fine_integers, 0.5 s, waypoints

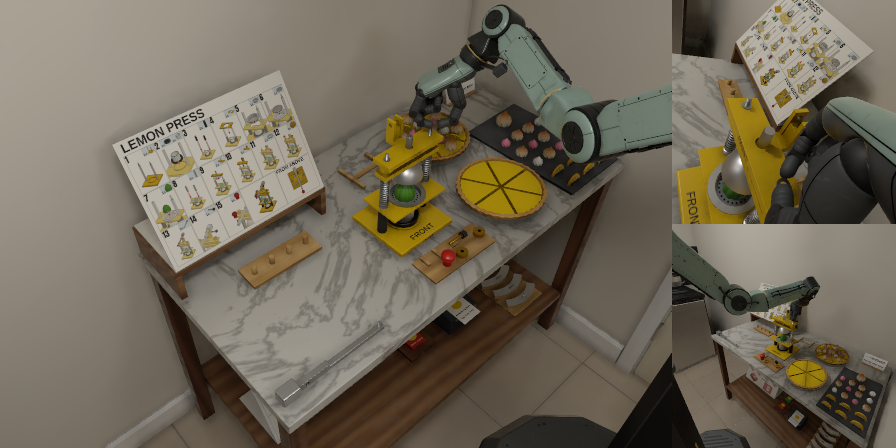R 412 -537 267, 1 16 -99, 100 -5 0, 2, tips 22 40 129, 25 69 131, 8 54 76, -14 51 67. Base. Camera 604 616 1116, 2 -70 -71, -100 -2 -1
41219,-53729,26748,-21953,-20834,-1757,223,2249,4034,12883,2457,6884,13055,828,5449,7563,-1365,5140,6741,0,0,0

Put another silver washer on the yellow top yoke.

41960,-54529,26177,-22356,-20504,-1715,0,2314,4578,12650,2542,6403,12799,831,5370,7629,-1360,5058,6794,15,1,1
